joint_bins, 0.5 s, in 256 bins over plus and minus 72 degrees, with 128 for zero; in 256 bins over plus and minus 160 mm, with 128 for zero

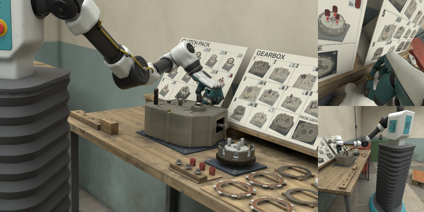R joints 35 23 59 -18 -90 80, 500 -542 115, -1 0 -100, -6 -100 0, 6, tips 16 31 107, 18 59 108, 7 45 63, -10 42 56, -22 41 51. Torso joints 453. Base. Camera -1283 -744 534, 95 21 -23, 22 -97 3

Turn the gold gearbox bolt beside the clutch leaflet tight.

99 155 161 196 168 40 15 129 129 127 128 129 128 128 128 134 128 127 132 128 127 132 128 128 128 128
